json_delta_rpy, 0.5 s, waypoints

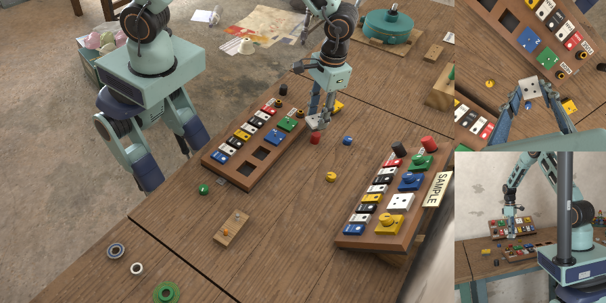R 519 155 109, 1 1 -100, -85 53 -1, 45. Base. Camera 770 -602 777, -41 54 -74, 79 61 2

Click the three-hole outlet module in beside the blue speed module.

{"arm": {"position": {"x": -62.0, "y": -124.0, "z": -5.0}, "rotation": {"roll": -0.2, "pitch": 0.5, "yaw": 25.8}, "grip": 0.25}, "base": {"forward": 0.1, "left": 0.3, "turn_left": 0.0}}
